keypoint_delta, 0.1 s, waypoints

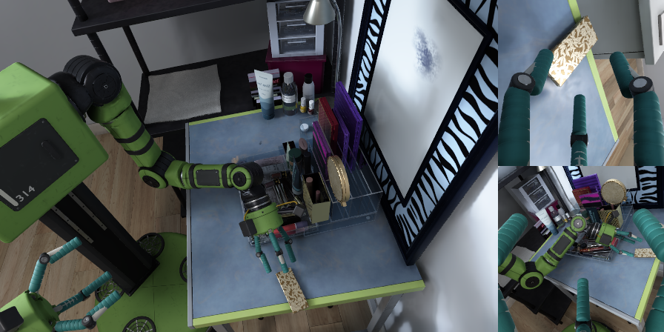R -296 488 206, 73 7 68, 68 -14 -72, 102. L -35 815 329, 29 59 -75, 21 -81 -55, 62. Camera 1619, -11 78 61, 99 14 0

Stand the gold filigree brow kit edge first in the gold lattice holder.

R500500500 L501501501500500499500500499
